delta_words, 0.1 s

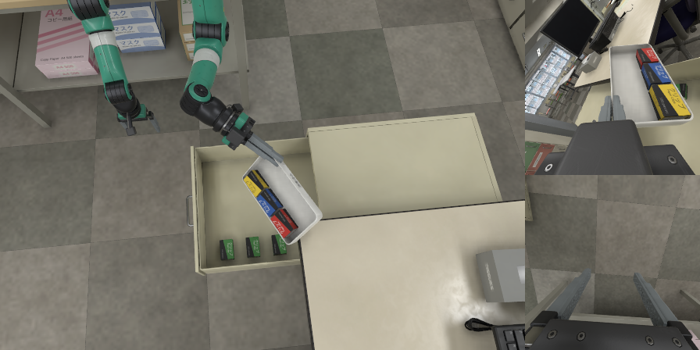R -411 1178 573, 0 100 0, -100 0 -9, 80. L 31 876 344, 80 34 -50, -58 68 -46, 3. Base. Camera 1670, -1 94 33, 100 1 0

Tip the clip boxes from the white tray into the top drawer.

R right 0 L left 8 down 18 near 1 tipaway 3 cw 9 tipright 6 close 2 B500500500
